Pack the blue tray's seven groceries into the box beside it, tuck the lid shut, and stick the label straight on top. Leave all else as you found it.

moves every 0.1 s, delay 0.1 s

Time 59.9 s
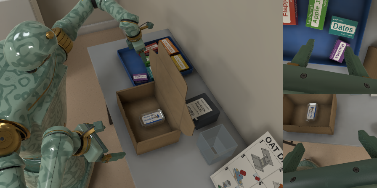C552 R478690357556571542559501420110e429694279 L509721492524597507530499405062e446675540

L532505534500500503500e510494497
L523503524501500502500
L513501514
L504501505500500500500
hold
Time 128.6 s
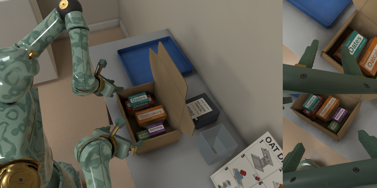C552 R488690362529572564591501458110e481693270 L477713434547571553575501434046e434642468

hold
hold
hold
hold
R502499499500500500492 L500498501500502500505
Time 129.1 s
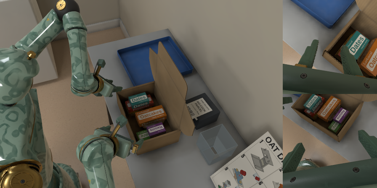C552 R488690362528572564591501459110e482693270 L476713434546571554575501434046e433642468

R514499500501498500500 L503493512500509500500
R529498500501496499487 L507486524500519499510
R542498500501496499500 L511480534500529499500
R551498499501496499494 L514476540500535499508
R554499499501495499500 L518476542499538499500
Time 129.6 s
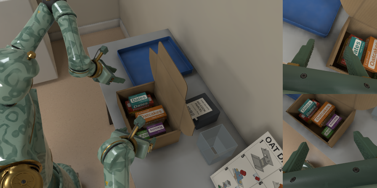C552 R505689362525570567594501465086e481695269 L482704448565570530543500410069e409647491

R555499498502496499496 L521477541500538499506
R553500498502497499500 L524479539500536499500
R551500498501497499500 L527481537500533499504
R551501498500497499500 L532484535499531498500
R551501499501498499500 L535486533499529498500
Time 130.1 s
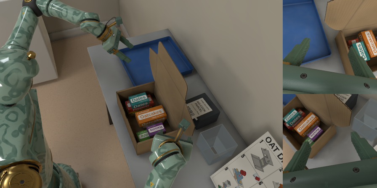C552 R534689361520568570596501472082e486694276 L496694470571569484479499402079e389662503

R552501499501499499500 L539489531500526498500
R552501498501499499500 L541491527501524498500
R545501499501499499500 L537494521500519498500
R534501499500499499500 L530497514500514499500
R520499499 L518497507500508499500
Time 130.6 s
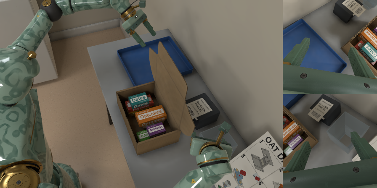C552 R560690361518567572597501476082e493687290 L516690483560567457443499418079e411664497

L506498502
hold
hold
R505508512501511499500e499516502 L511510498500488499500
R508516522502521499500 L520518496500478498500e495499502
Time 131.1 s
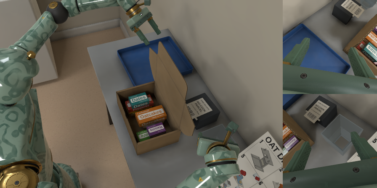C552 R562691362523567571595500469082e494688292 L519692484563567460447500415079e413664496

R497514517503520499500 L508517493499480497500
R483507505502513498500 L489509490499487497500
R477503497501506499500 L480503489
R478501495 L481500490
R481501496 L483501490
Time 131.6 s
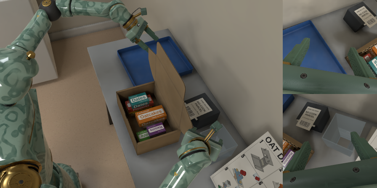C552 R556696365539564566586500449081e490698285 L516697479572564474465500406079e404663500

R480500498 L483501489
R479500501 L484501486
R478499503 L485500484
R478499505 L486500482
R480499507501498500500 L488500481
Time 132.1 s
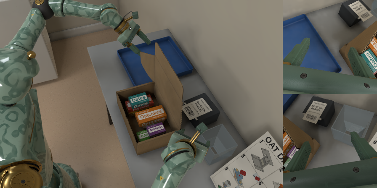C552 R545697365539564566586499449081e487699279 L508697473572564474465500406079e397663502

R482499511501493500500 L494499480499506500500
R485498515500486501500 L499498479500514500500
R490497518500480501500 L504497480500520501500
R492496521500476501500 L508496480500524501500
R493495523500473501500 L510495478499527500500
